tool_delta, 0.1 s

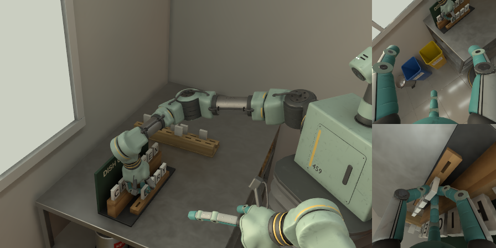R -97 923 1003, 20 95 25, -89 7 45, 10, tips 0 -18 147, 9 6 145, -8 6 146. L 114 628 558, -58 64 49, 61 -5 79, 142, tips 0 82 147, 71 -41 147, -71 -41 147. Base. Camera 991, 3 54 84, 100 -6 0

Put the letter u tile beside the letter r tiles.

R500499499500500500502t500498500i501501500m498501500 L500500500 B500500500
